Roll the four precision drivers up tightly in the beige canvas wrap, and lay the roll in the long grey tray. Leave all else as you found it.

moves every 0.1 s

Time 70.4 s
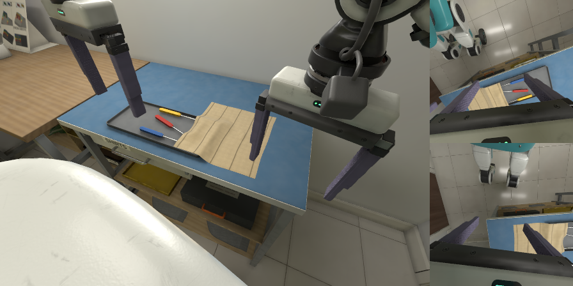C546 R535572298500600500419500559128e591514250 L450556333500600500419500558128e388505293

hold
B500500503
B501500512
B502500525
L499500500 B503500537
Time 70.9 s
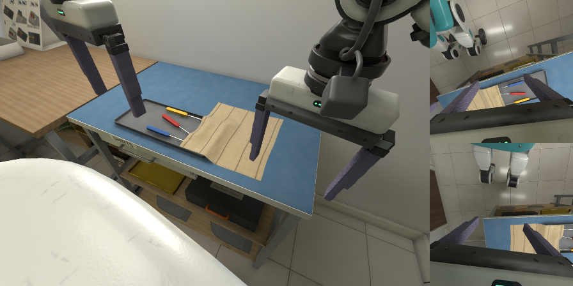C546 R535572298500600500419500559128e592514248 L449556332500600500419500558128e389505294

R499500500 B504500547
B505500555
R499500501 L499500500 B506500563
B506501569
B506501573
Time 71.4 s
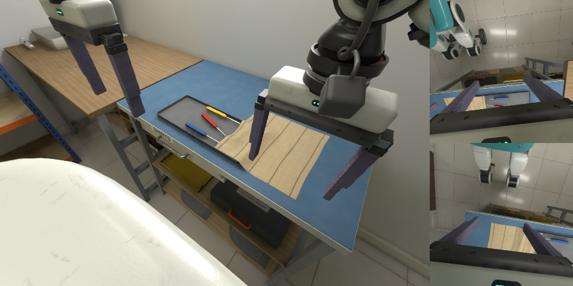C546 R534572298500600500419500559128e592514247 L449556332500600500419500558128e389505295

B506500575
B506500575
B506501572
B506501568
B505500562
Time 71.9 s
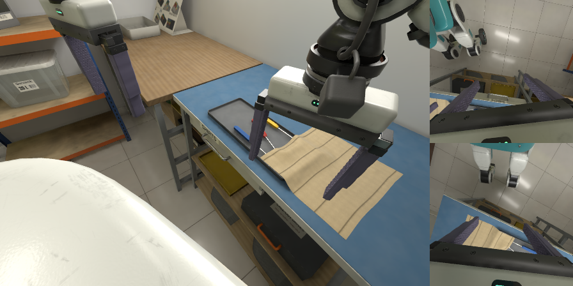C546 R534572298500600500419500559128e592514247 L449556332500600500419500558128e389505295

B505500554
B504500545
B503500535
R501500499 L501500500 B502500523
R501500499 B501500510
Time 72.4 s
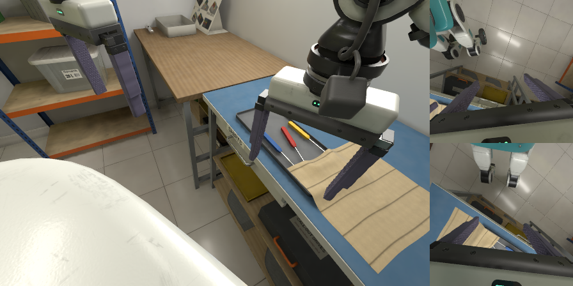C546 R534572298500600500419500559128e591514249 L449556332500600500419500558128e388505293

R501500500 L501500500 B502500497
B507500481
B514500466
R502501500 L502501501 B520499452
L502501501 B525499442
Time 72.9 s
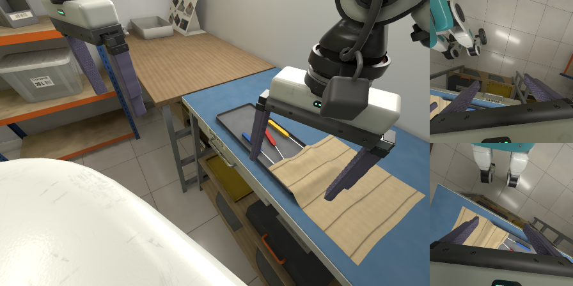C546 R535572298500600500419500559128e590514251 L450557332500600500419500558128e385505289

R501500500 L502500500 B527498435
B528498432
B527498434
B525499441
B520499451
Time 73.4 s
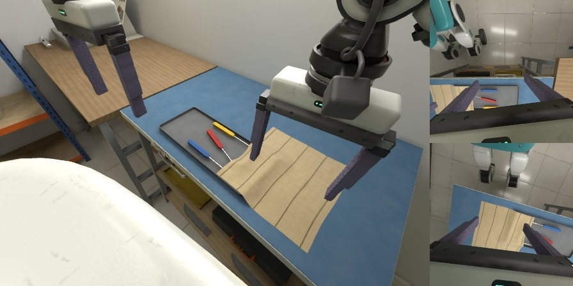C546 R535572298500600500419500559128e590514250 L450556332500600500419500558128e386504290

B515499464
B508500479
L499499500
R498500500 L497500500
L498500499
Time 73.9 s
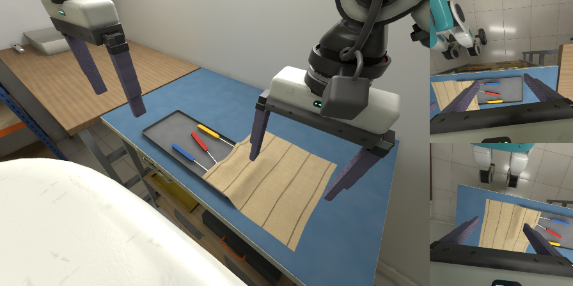C546 R535572298500600500419500559128e591514250 L449556333500600500419500558128e388505293

hold
hold
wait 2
L500500501
L499501502500499499500
L497502505500498498500
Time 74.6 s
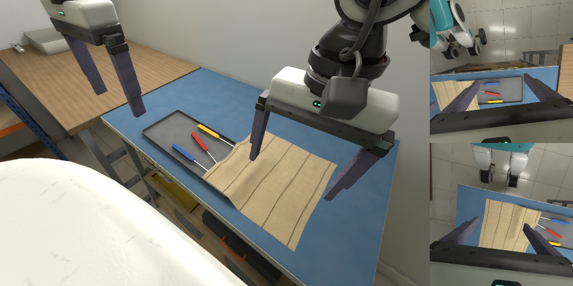C546 R534572298500600500419500559128e591514250 L449557333501600500419500558128e387505293

L495503508500498497500
L493504511500498496500
L492506514499497495500e493518502
L492509516499496494500e493522504
L492511518499497494500e494524506
